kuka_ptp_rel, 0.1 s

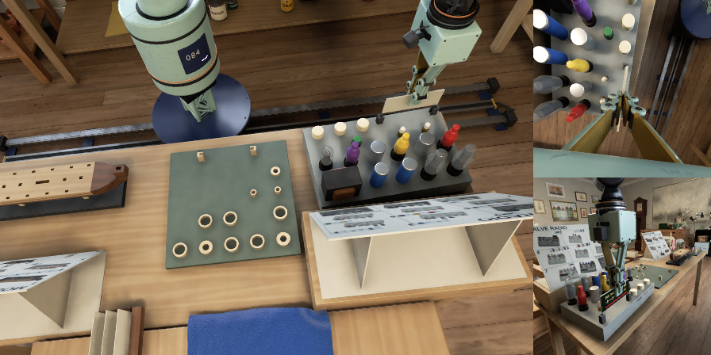R joints -13 43 85 0 52 138, 884 198 146, 0 -1 -100, -82 57 0, 3. Torso joints 11. Base. Camera 1109 -458 880, -39 27 -88, 68 73 -8

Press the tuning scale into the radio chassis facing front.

GRIP(0.0)
